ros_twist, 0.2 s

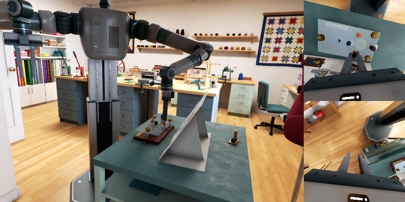R 403 -379 337, 0 0 -100, -20 98 0, 33. L 418 276 90, 0 0 -100, -90 43 0, 17. Base. Camera 1350 -190 442, -90 37 -24, 37 93 4

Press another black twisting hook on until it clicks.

right_twist: {linear: {x: 0.000, y: 0.000, z: 0.000}, angular: {x: 0.00, y: 0.00, z: 0.00}}
right_gripper: {position: 0.033}
left_twist: {linear: {x: -0.001, y: 0.002, z: -0.018}, angular: {x: 0.00, y: 0.00, z: 0.00}}
left_gripper: {position: 0.000}
cmd_vel: {linear: {x: 0.000, y: 0.000}, angular: {z: 0.00}}
